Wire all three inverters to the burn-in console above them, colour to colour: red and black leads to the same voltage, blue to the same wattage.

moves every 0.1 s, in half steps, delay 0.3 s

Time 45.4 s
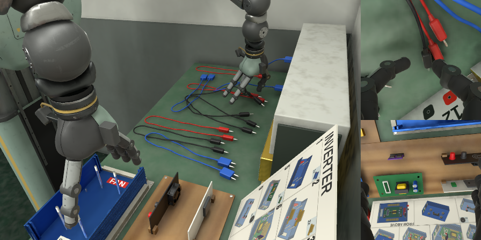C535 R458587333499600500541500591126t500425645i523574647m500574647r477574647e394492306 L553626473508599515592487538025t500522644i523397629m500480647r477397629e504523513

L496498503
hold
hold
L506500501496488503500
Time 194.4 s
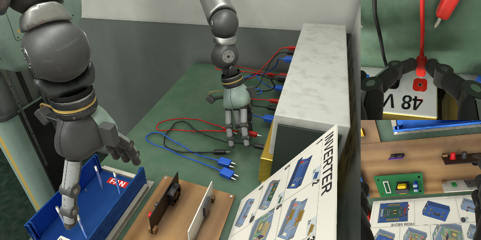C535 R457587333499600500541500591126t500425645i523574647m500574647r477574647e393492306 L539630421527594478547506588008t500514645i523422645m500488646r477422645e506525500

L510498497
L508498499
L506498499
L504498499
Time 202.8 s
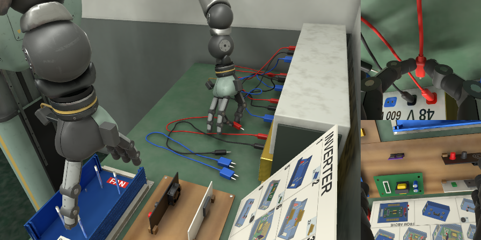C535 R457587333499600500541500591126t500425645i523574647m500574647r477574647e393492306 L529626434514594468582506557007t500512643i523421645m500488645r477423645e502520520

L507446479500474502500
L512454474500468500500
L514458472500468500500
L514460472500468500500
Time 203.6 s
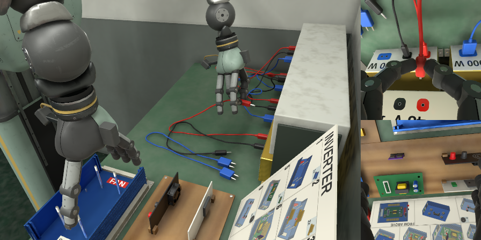C535 R457587333499600500541500591126t500425645i523574647m500574647r477574647e393492306 L534604425524594475556507582007t500512643i523422645m500488645r477423645e503509512

L534494481500496498500
L525502490
L512500496
hold
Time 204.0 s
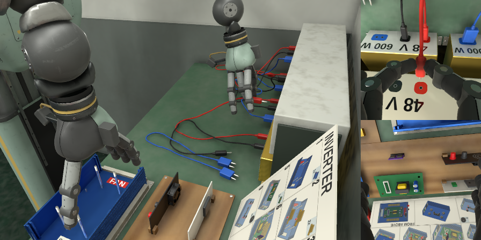C535 R457587333499600500541500591126t500425645i523574647m500574647r477574647e393492306 L541600420527594479548506588007t500512643i523422645m500488645r477423645e505508504

hold
hold
hold
L498500502
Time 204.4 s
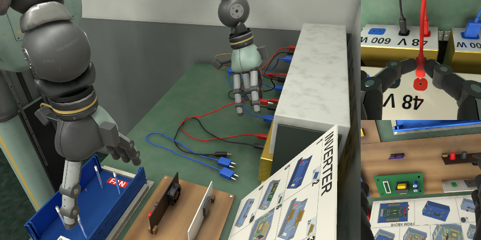C535 R457587333499600500541500591126t500425645i523574647m500574647r477574647e393492306 L542601419527594478548506588007t500512643i523422645m500488645r477423645e505508503

L502500500
L511500494500498500500e502496484
L517500491500496500500
L517500493
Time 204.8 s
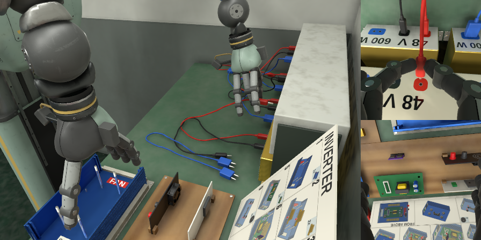C535 R457587333499600500541500591126t500425645i523574647m500574647r477574647e393492306 L543601419527594478548506588007t500512643i523422645m500488645r477423645e505508503

L511500494
L508498497
L506498499
L506498499
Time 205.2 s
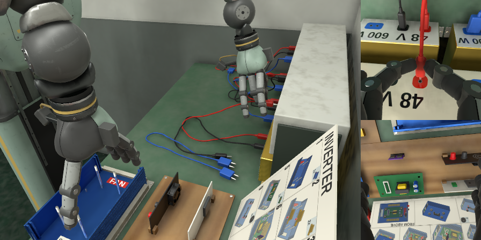C535 R457587333499600500541500591126t500425645i523574647m500574647r477574647e393492306 L546601417528594479546506588007t500512643i523422645m500488645r477423645e505508500

L504498499
hold
hold
L508500497
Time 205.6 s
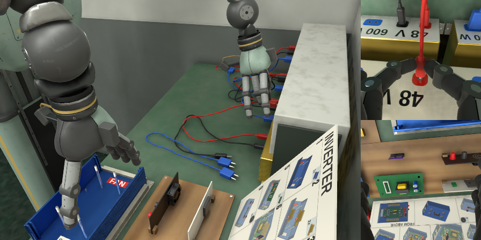C535 R457587333499600500541500591126t500425645i523574647m500574647r477574647e393492306 L548601417528594479546506588007t500512643i523422645m500488645r477423645e505508499

L517502493
L523502491
L523500491
L523498493
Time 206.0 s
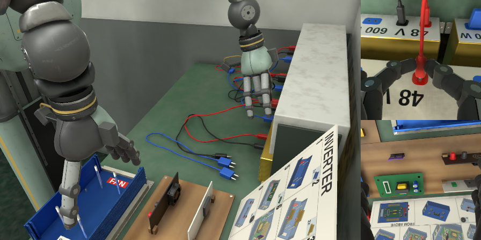C535 R457587333499600500541500591126t500425645i523574647m500574647r477574647e393492306 L549602416528594479546506588007t500512643i523422645m500488645r477423645e505509497

hold
hold
L502502502
L491500505
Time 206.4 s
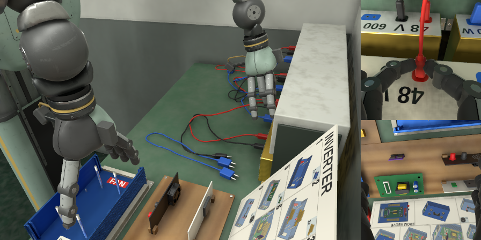C535 R457586333499600500541500591126t500425645i523574647m500574647r477574647e394492306 L551601415527594479547506588007t500512643i523422645m500488645r477423645e506509495

L491500505
hold
hold
hold
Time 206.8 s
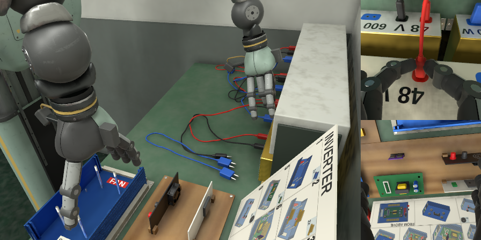C535 R458587332499600500541500591126t500425645i523574647m500574647r477574647e394492306 L550601415528594479546506588007t500512643i523422645m500488645r477423645e506509497

L496496503500500500500
hold
hold
hold
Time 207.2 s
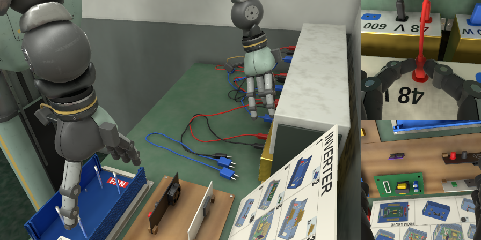C535 R458587333499600500541500591126t500425645i523574647m500574647r477574647e393492306 L550601415528594479546506588007t500512643i523422645m500488645r477423645e506509497

Lt500474485m500540473
L494500503t500488495m500519492
L493500505500500502500t500501500m500501500
L493500505m500499500
hold
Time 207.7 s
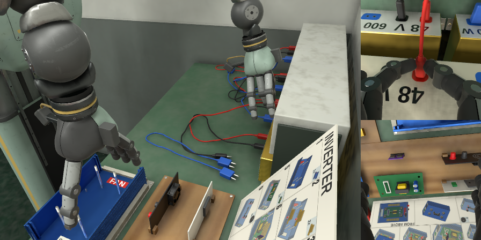C535 R457587333499600500541500591126t500425645i523574647m500574647r477574647e393492306 L550601415528594479546506588008t500512643i523422645m500487646r477423645e506509497

Lt500500499
Lt500502499i500498499m500499499r500498499
Lt500507500i500493496m500494499r500493497
Lt500514501i500486492m500489500r500487493
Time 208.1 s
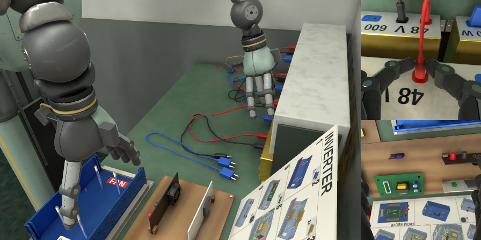C535 R457587333499600500541500591126t500425645i523574647m500574647r477574647e393492306 L550601416527594479546507588012t500514643i523422645m500485646r477423645e505509498

Lt500511502i500484491r500486492
Li500485490m500494501r500487491
Li500489492r500489493
L498496502i500493494r500492494
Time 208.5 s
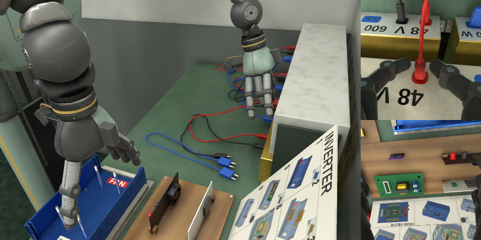C535 R457587333499600500541500591126t500425645i523574647m500574647r477574647e393492306 L550601416527594479546507588030t500524644i523410639m500476646r477412639e505509498

L491480505i500496496r500494495
L479460505r500497497
L456464490500502500500r500498498
L433486469500504500500i500498498
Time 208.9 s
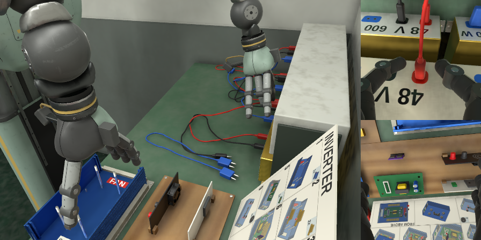C535 R457587333499600500541500591126t500425645i523574647m500574647r477574647e393492306 L549600416527594479546507589035t500527645i523400632m500474646r477401633e505508498

L425522456500506500500i500498498
L430556451500506500500i500495496r500495496e506526455
L437576457500506500500e505534453
L437582459500506500500r500494494
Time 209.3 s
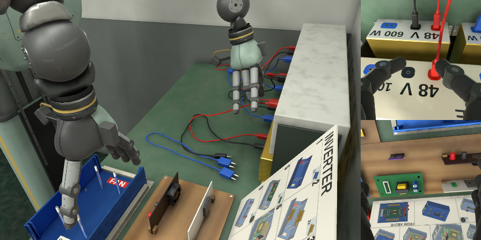C535 R457587333499600500541500591126t500425645i523574647m500574647r477574647e393492306 L537598411527594478549507587035t500527645i523403634m500474646r477403634e505507496

L444578464500504500500r500497497
L449572467498504500500i500498498r500497497
L458556474498504500500r500498498
L469540482
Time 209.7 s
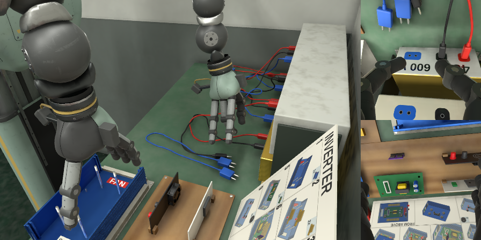C535 R457587333499600500541500591126t500425645i523574647m500574647r477574647e393492306 L524615401526594478552506585035t500527645i523399630m500474646r477400631e506516485

L482522490500502500500i500498498
L492508499
Li500497497
hold
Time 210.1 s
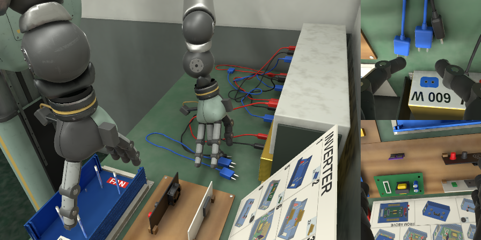C535 R457587333499600500541500591126t500425645i523574647m500574647r477574647e393492306 L517624396525594477554506584035t500527645i523399631m500474646r477401632e506522479

hold
hold
L500498502
L502498502
hold
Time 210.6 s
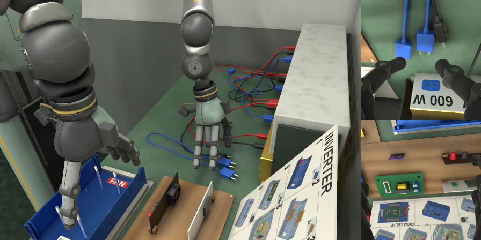C535 R457587333499600500541500591126t500425645i523574647m500574647r477574647e393492306 L517625396525594477554507584035t500527645i523399631m500474646r477401632e506522480

hold
L491516507
L486532512500502500500e500514498
L490536512
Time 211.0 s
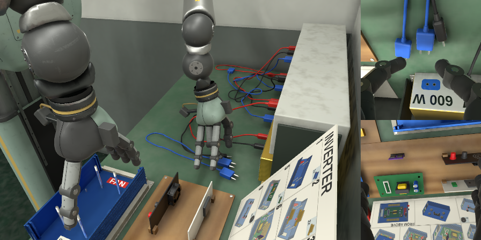C535 R457587333499600500541500591126t500425645i523574647m500574647r477574647e393492306 L518625396525594477554507584035t500527645i523399631m500474646r477401632e506522480

L495528505
L496518503
hold
hold
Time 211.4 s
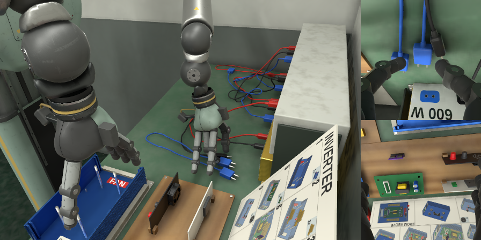C535 R457587333499600500541500591126t500425645i523574647m500574647r477574647e393492306 L516632398525594477554506584035t500527645i523399631m500474646r477401632e506526479

hold
L499506504498500500500t500506501m500496500
L501506506t500511501m500493500
L501504508t500516501m500490500
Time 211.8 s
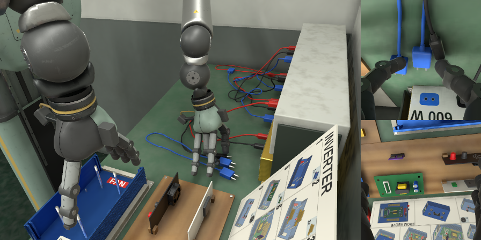C535 R457587333499600500541500591126t500425645i523574647m500574647r477574647e393492306 L516632398526594477555506584035t500526644i523399631m500474646r477401632e506526479

L503504510t500521500m500489500
L503504508t500517500m500491500
L503498508t500505500
L501496508t500499500
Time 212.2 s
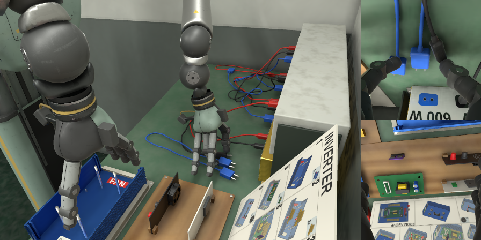C535 R457587333499600500541500591126t500425645i523574647m500574647r477574647e393492306 L516632399526594476555506584056t500539645i523399631m500465647r477401632e506526480

L501496506t500496500
L501498506
L501498506
L501498508
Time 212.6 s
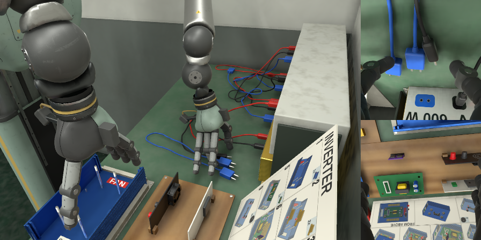C535 R457587333499600500541500591126t500425645i523574647m500574647r477574647e393492306 L517632400526594476555507584067t500544645i523399631m500460647r477401632e506526482

L501498508
hold
L500498502
hold
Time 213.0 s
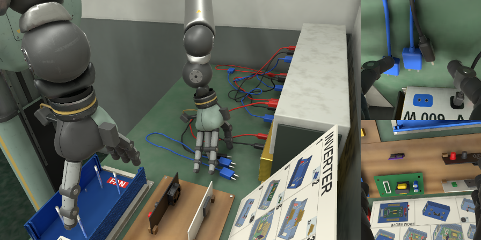C535 R457587333499600500541500591126t500425645i523574647m500574647r477574647e393492306 L517632401525594476555507584066t500542645i523399631m500460647r477401632e506526483

hold
L498500500t500498500i500498498m500502500
L496502499t500495500m500505500
L495504497t500492500m500509500
L495504497t500489500m500511500
L495502497t500488500m500511500
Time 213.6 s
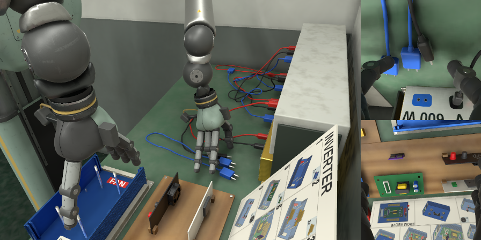C535 R457587333499600500541500591126t500425645i523574647m500574647r477574647e393492306 L517633401526594476555507584064t500542645i523400631m500460647r477401632e506526482

L495502497t500491498i500498498m500513497r500498498
L495502497t500499500i500497497m500501500r500497497
L495502497t500497500i500497497m500503500
L495504497t500494499i500498498m500506499r500497498
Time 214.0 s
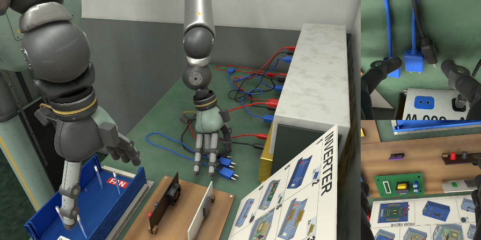C535 R457587333499600500541500591126t500425645i523574647m500574647r477574647e393492306 L517634400526594476554507584042t500531645i523400632m500472647r477401632e506527481

L495504497t500494499i500499499r500498498
L495504497t500494499i500499499m500507499r500499499
L495506497t500493499i500499499m500508499r500501501
Lt500492498i500500499m500509498r500504503
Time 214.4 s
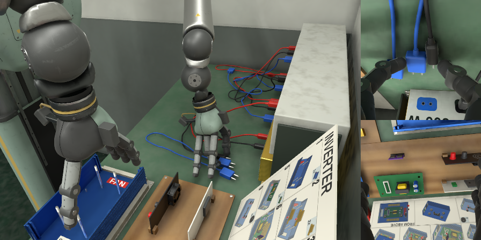C535 R457587333499600500541500591126t500425645i523574647m500574647r477574647e393492306 L516634399526594476554506584036t500529645i523401633m500476646r477401632e506528480

Lt500491498i500501500m500509498
Lt500498500i500497497m500497501r500496496
Lt500497500m500496501r500494495
L496502499i500493495
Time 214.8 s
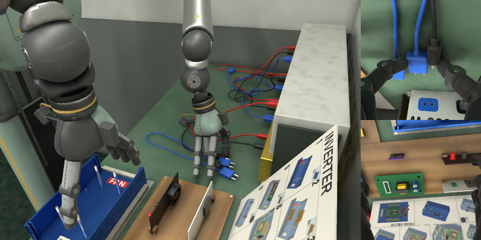C535 R457587333499600500541500591126t500425645i523574647m500574647r477574647e393492306 L516634398526594476554506584035t500529645i523404635m500477646r477403634e505528479

L496490501500488500500t500496500m500498501
L496476499500476500500
L490476497500478500500t500497500i500495496m500501500
L483482496500486500500
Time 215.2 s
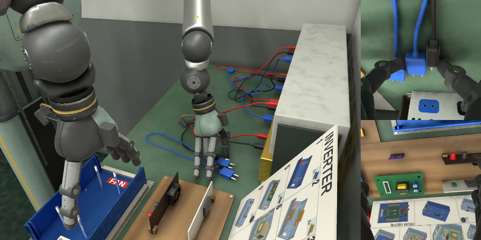C535 R457587333499600500541500591126t500425645i523574647m500574647r477574647e393492306 L516635398526594477553506584039t500528645i523403634m500473647r477398629e505528479

L479492493500492500500m500503499
L475498492m500504499
L473504492e497502482
L479506495m500505499e495502482
